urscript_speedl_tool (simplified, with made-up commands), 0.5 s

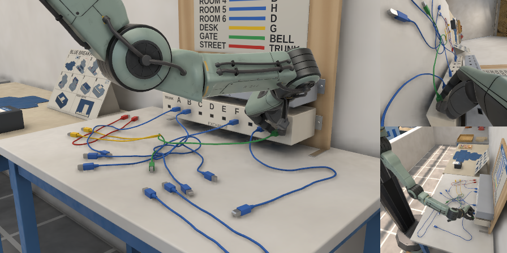R 213 288 978, 45 72 53, -75 -1 66, 1, tips 21 40 149, 22 67 150, 8 54 77, -13 51 68. Base. Camera 366, 0 27 96, 100 2 0

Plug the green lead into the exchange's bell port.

speedl(in_tool([-0.014, -0.006, 0.016, -0.04, 0.01, -0.04]), a=5)
rq_move(255)
set_thumb([0.001, 0.004, -0.002])
set_index([0.001, 0.001, 0.002])
set_middle([0.000, 0.000, 0.000])
set_ring([0.000, 0.000, -0.003])
set_base([0.000, 0.000, 0.000])
